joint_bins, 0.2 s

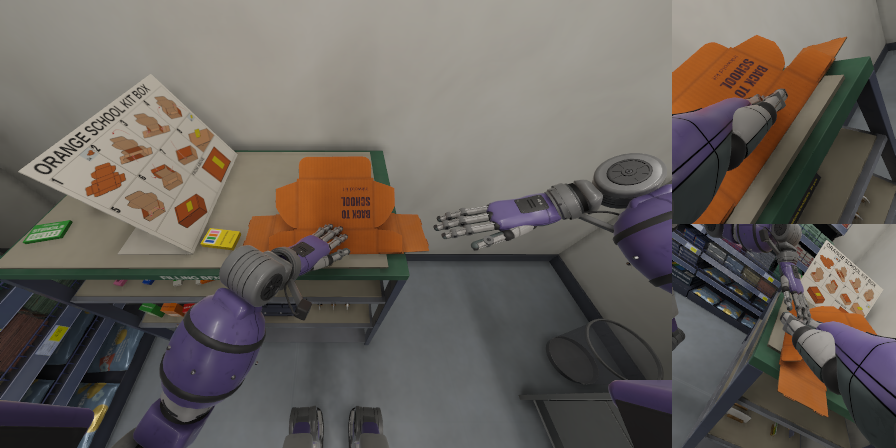R joints 31 62 -11 94 109 -85 -77, 385 -312 976, 2 17 -98, 8 98 17, 29, tips 56 104 74, 27 143 97, 4 153 102, -18 145 98. L joints 12 13 -24 131 12 -77 -2, 362 40 901, 10 -6 -99, -83 54 -12, 31, tips 56 -104 74, 27 -143 97, 4 -157 98, -19 -148 93. Torso joints 498. Base. Head 0 52. Camera 121 1 1384, 62 0 -79, 0 -100 0

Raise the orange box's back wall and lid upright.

128 128 128 128 128 128 128 77 128 128 128 128 128 128 128 128 128 128 128 128 127 128 128 126 128 131 128 79 128 128 128 128 128 128 128 128 128 129 128 128 128 128 128 128 128 128
